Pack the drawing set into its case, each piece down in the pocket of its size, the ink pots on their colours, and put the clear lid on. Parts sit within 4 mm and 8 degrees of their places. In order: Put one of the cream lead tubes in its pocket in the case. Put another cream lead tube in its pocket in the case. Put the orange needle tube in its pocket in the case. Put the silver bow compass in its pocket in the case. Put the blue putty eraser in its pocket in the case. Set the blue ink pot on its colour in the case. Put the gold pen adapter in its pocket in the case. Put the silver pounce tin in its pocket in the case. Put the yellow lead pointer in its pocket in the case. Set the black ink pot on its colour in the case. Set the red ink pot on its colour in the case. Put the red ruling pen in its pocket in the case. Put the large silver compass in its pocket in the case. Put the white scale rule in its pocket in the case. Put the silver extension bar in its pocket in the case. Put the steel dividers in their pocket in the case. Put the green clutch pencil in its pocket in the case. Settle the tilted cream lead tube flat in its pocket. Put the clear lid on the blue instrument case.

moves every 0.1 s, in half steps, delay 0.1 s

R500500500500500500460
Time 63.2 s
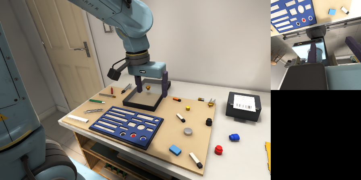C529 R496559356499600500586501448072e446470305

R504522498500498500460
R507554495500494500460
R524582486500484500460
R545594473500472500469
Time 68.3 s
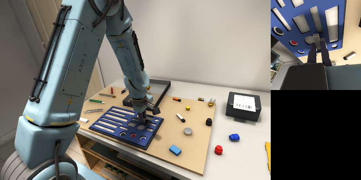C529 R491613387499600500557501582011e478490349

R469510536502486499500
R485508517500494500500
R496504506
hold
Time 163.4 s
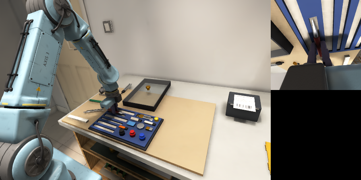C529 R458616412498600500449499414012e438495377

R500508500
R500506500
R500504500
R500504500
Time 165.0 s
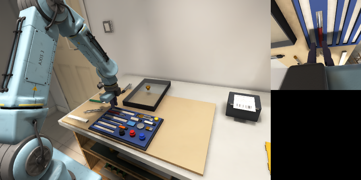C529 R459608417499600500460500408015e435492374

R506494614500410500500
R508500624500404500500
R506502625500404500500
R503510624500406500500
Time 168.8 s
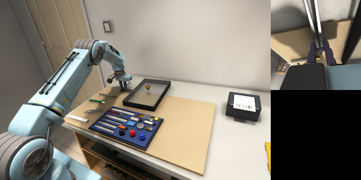C529 R463615475499600500587501451019e448533402

R498450421500566500500
R497466404501580502500
R497484393501588502500
R498494389498590501500e480426446
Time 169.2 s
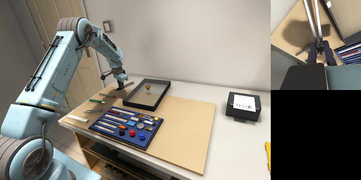C529 R462606457499600501552502415019e446513392

R497500387498594501500
R499510390498590501500
R498522395498586501500
R498534410500574500500
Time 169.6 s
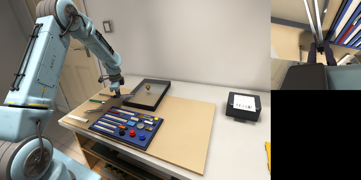C529 R461607433499600500486500401019e440499381

R500540431500558500500
R500534457500536500500
R500520478498518501500
R499508492
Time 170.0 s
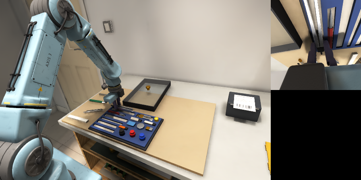C529 R461614420499600500451500413019e438496379

hold
hold
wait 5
R499502503
R499506503498498501500
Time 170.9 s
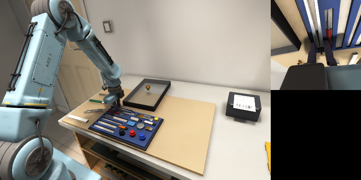C529 R461615420498600500449499414019e438497380

R500508500
R500510500
R500510500
R500510500
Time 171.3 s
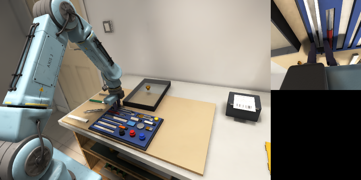C529 R461617420498600499450498413019e439498381

hold
R499504498
hold
R500500500500500500500
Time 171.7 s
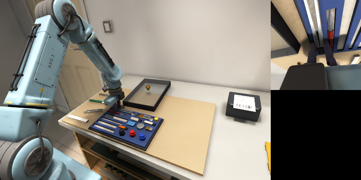C529 R461618420498600499450498413019e439499381

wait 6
R500496500
R500492500
R501492497499500498500
R502494499498500494500
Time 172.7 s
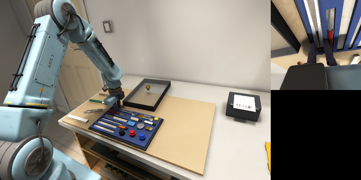C529 R461617420498600499450498413019e439498381

R500500500498500494500
R498504501498500496500
R500506500
R500506500
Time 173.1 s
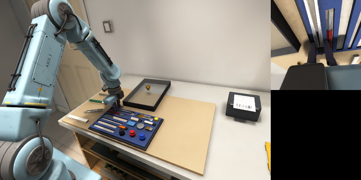C529 R461617420501600498450499413019e436498382

R502504499
R500504500
hold
R500502500
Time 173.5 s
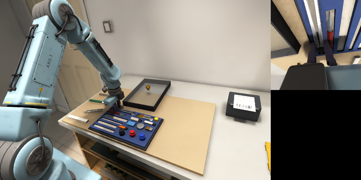C529 R461618420501600498450499413019e437499382

hold
hold
R500500500500500500510
R500500500500500500503
R500496500
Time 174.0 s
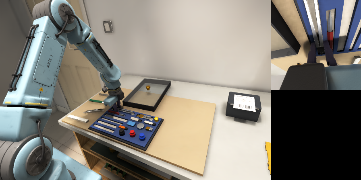C529 R461618420501600498450499413020e437499382

R500490500
R497480499
R491468499
R471468499
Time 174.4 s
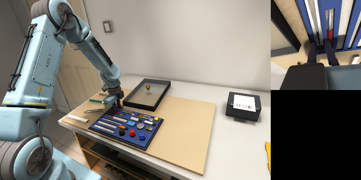C529 R461616420501600498450499413022e436498381

R441478498501498502500
R412492497501498502504
R388498496501498502500
R375500495501496502500
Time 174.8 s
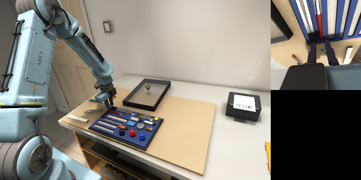C529 R449611419500600498451499413023e428493378

R372500494
R370500495503496501500
R373502496
R386506495501498502500
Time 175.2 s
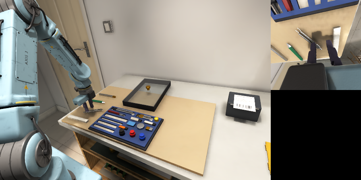C529 R421611418500600499453499412026e412491375

R403516494501498502500
R432520497501498502500
R461516499
R484508498
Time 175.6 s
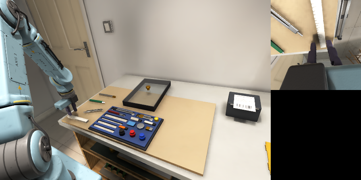C529 R400614417499600500454499411026e399493375

R496504500
hold
hold
hold
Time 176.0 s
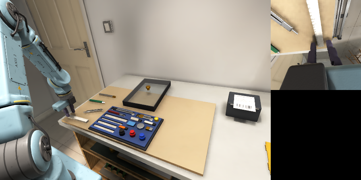C529 R398615416499600500455499411026e398494375

hold
R509504494
R516510491
R520514490
R516518491
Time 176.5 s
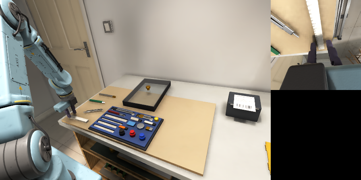C529 R400616415499600500455499411026e399494376

R511516495
R507514497
R502510499
R500506500
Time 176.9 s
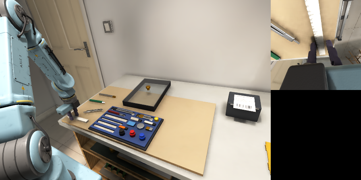C529 R403620414499600500455499411026e401495378

hold
hold
R500500500500500500474
hold
hold
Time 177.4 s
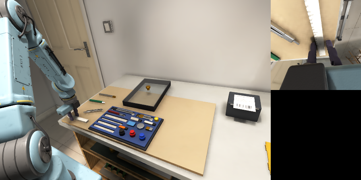C529 R403620414499600500455499411023e401496379

hold
hold
hold
hold
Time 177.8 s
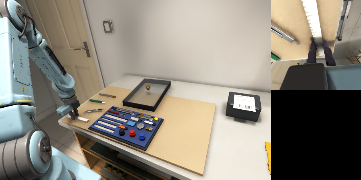C529 R403620414499600500455499411017e401496379

hold
R500494500
R504486498
R517470495
R536458494500502500500
R567462490
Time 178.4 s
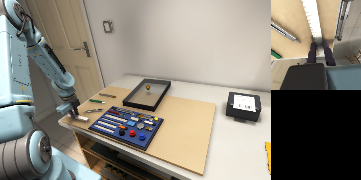C529 R404617414499600500455499411017e402493376

R593476486500504500500e567478484
R612488483
R620496481500504500500
R620500481500504500500
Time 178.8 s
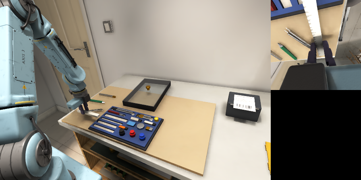C529 R423611411498600500453500412017e415489372

R618504482498504501500
R602512484
R579518487499502498500
R548518491
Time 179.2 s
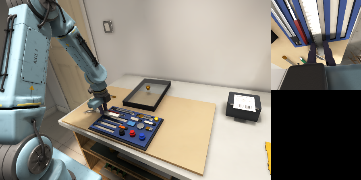C529 R448612408498600500451499413017e432489372

R524512496
R508506499500502500500
hold
hold
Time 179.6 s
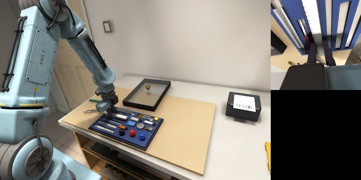C529 R455615406498600500450499414017e437491374

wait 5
R500502500
R500506500
R500510500
R500510500
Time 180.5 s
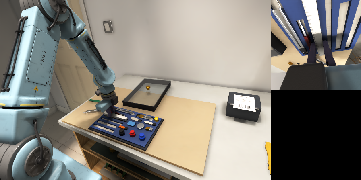C529 R455615406498600500449499414017e437492374

R500510500
R500508500
R498506501
R498504501
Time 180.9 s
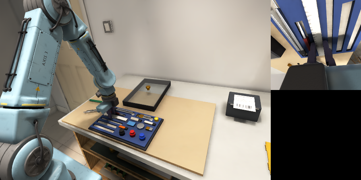C529 R455618406498600500449499414017e438493375

hold
hold
R500500500500500500510
R500500500500500500503
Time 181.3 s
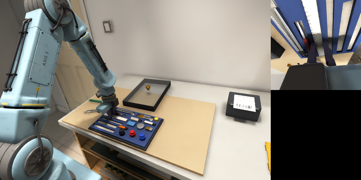C529 R455618406498600500449499414017e438494376

hold
R500494500
R501488502
R499478507
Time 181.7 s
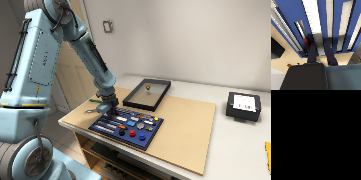C529 R455618406498600500449499414021e437493376

R493474520
R480482547
R471492577500498500500
R460498603
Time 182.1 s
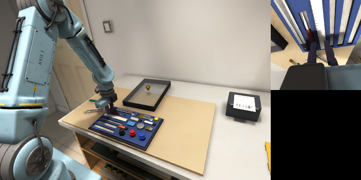C529 R453613412498600500449499414021e434492375

R453500617500498500496
R449502624500498500500
R450500626502496499500e468554554
R451500624e474558552
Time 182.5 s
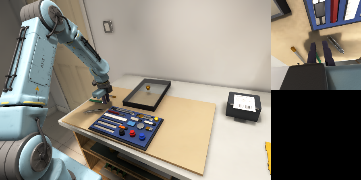C529 R443613436498600499451498413017e425501386

R450502622502498499500e473566554
R457506606
R466508585502498499500
R479510554
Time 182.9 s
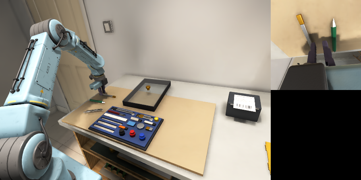C529 R432613462498600500452499412017e419515397

R490508528
R497504510
R501502502500498500500
hold
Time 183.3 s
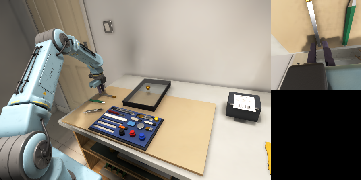C529 R429615470498600500453499412017e417521401

R500500500
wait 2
R509504496
R519510492500498500500
R522516491
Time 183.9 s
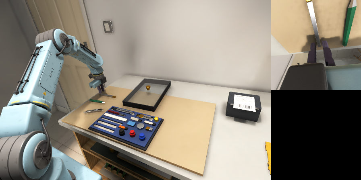C529 R430615469498600500453499412017e418521401

R518518491500498500500
R510516494
R506514498
R504510498
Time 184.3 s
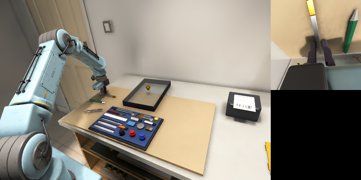C529 R434619468498600500455499411017e420522402

R502506499
hold
R500500500500500500483
R500500500
